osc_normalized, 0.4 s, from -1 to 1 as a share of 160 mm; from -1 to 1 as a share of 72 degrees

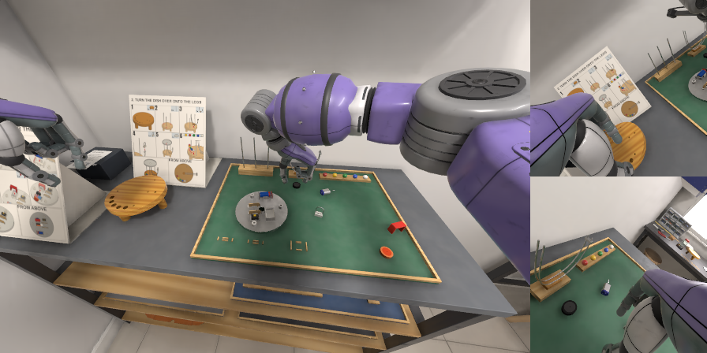R 577 -88 100, -1 4 -100, 8 -100 -4, 27, tips 15 18 124, 15 76 126, 7 44 74, -10 40 66. L 421 332 250, 1 0 -100, -99 15 -1, 16, tips 15 -25 124, 15 -69 126, 7 -44 74, -10 -40 66. Base. Head 0 39. Camera 186 0 426, 78 0 -63, 0 -100 0

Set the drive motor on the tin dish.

[0.000, 0.000, 0.000, 0.000, 0.000, 0.000, 0.44, 0.000, 0.000, 0.000, 0.000, 0.000, 0.000, 0.000, 0.000, 0.000, 0.000, 0.000, 0.000, 0.000, 0.000, 0.000, 0.000, 0.000, 0.000, 0.66, 0.000, 0.000, 0.000, 0.000, 0.000, 0.000, 0.000, 0.000, 0.000, 0.000, 0.000, 0.000, -0.027, -0.382, 0.001, 0.000, 0.000]
